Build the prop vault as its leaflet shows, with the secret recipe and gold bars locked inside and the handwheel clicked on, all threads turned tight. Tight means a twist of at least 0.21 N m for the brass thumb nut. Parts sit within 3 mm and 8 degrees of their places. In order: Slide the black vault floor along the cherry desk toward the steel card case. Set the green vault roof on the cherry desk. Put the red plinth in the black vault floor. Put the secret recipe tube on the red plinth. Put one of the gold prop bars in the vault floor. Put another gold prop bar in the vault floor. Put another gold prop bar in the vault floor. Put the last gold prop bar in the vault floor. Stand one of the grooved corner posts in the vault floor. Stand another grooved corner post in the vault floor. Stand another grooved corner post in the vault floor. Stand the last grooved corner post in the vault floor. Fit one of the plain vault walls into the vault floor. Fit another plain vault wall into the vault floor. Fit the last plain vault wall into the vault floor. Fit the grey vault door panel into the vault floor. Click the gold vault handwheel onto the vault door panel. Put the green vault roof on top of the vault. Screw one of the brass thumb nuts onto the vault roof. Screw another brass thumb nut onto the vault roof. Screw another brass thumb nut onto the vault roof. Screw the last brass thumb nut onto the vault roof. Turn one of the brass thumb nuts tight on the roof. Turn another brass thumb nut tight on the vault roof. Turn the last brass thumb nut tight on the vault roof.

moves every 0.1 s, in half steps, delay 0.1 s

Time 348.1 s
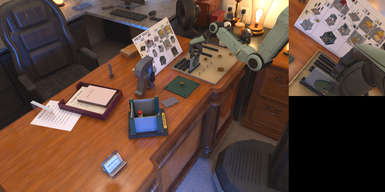C542 R572725600500600500424500565005t519543649i531567650m508566650r487548579e639684510

Rt501507498i499499499m499496499r500500499
Rt501513497i499498499m499494498r500500497
Rt501514496i499495498m499493498r500500496
Rm500494497
Ri499494498m500493497r500500497
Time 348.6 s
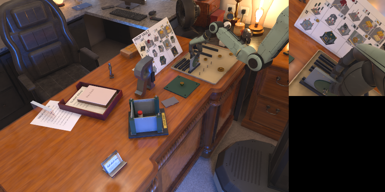C542 R572725600500600500424500565002t519544648i531566650m508565650r487549577e639684510

Rr500500497
Rm499493497r500500497
Rr500501497
Rr500501497
hold
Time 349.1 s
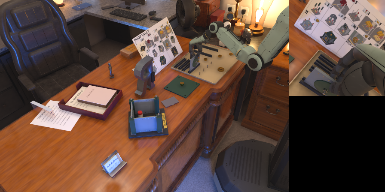C542 R572725600501600500424500565001t519544648i531565650m508565650r487549572e639684510

R498502499r500501497
hold
hold
R498488499t502515495i498493497m499492496r499501499
R498470499t503523491i497489495m499488493
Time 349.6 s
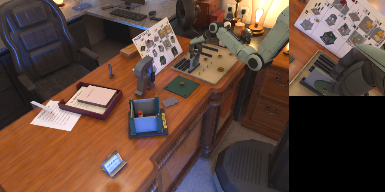C542 R572724599501600500424500565001t519544648i531565650m508565650r487550568e639684510

R500450500t503526490i497488495m499487493
R500432500t503526490m499486493
R498414499i498488495
R496402495
R484402487496496498500
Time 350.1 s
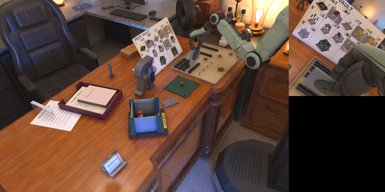C542 R572708599500600501424500565000t519545648i531565650m509564650r486551568e637683513

R470408475496494495500
R455424462496492495500
R445442450496490495500
R441460445495488493500
R445478450495488493500
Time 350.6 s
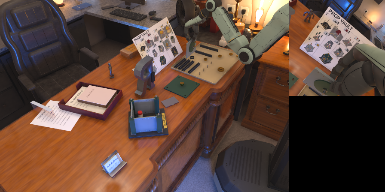C542 R561687590504600498420504559000t520545648i531565650m509564650r486551568e629678519

R458490464496492495500
R471496473496494498500
R471498473498494499500
R463498464497492496500
R445496446496488495500
